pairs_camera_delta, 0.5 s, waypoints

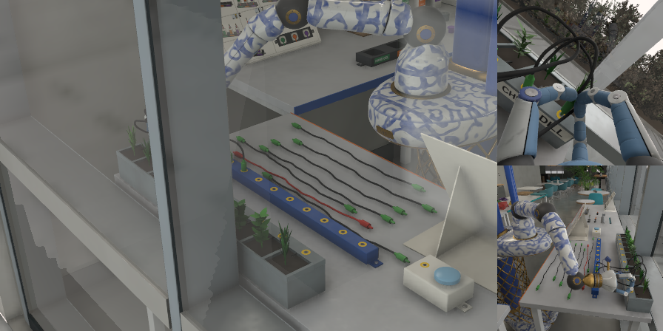R -259 -101 2080, -62 48 -62, -78 -35 52, 2, tips 0 -14 132, 1 2 134, -10 5 132. Base. Camera 1013, -5 -88 -47

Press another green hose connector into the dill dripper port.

position x=-4 y=+6 z=-1 rotation rx=+2.4 ry=+8.8 rz=+4.7 grip=-2 thumb thumb_x=+0 thumb_y=+6 thumb_z=-3 index index_x=-9 index_y=-7 index_z=-8 middle middle_x=+7 middle_y=-4 middle_z=-5 | base forward=+0 left=+0 turn_left=+0.0
